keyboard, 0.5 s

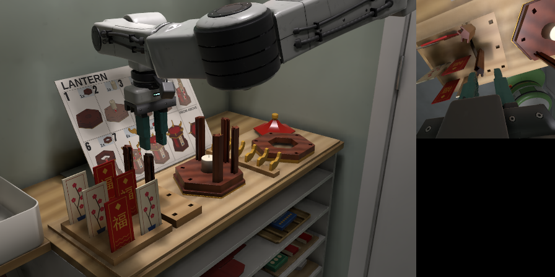R -118 348 841, 1 100 0, 76 -1 65, 30. Base. Camera 527, 0 38 93, 100 1 0

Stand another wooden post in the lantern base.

> a7 f8 s5 q6
